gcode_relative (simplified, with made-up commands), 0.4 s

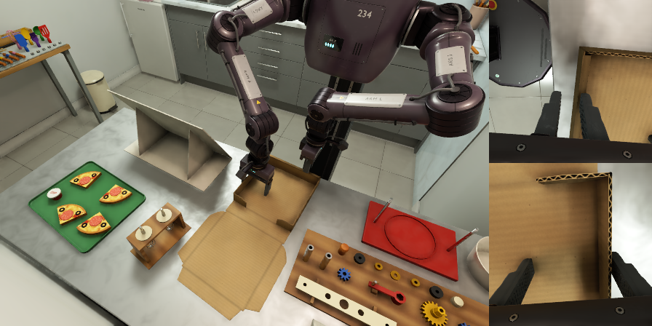R 475 -85 16, 1 -3 -100, 2 -100 3, 86. L 318 43 59, 2 0 -100, 100 3 2, 21. Base. Camera 966 204 750, -56 -38 -73, -57 82 0

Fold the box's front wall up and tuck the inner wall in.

T1 G91 G1 X1.0 Y-0.3 Z-0.6 A0.0 B0.0 C0.0 S86.1
T2 G91 G1 X0.2 Y-0.5 Z20.3 A0.0 B0.0 C0.0 S21.6
M100 (base) -0.1 -0.1 -0.1
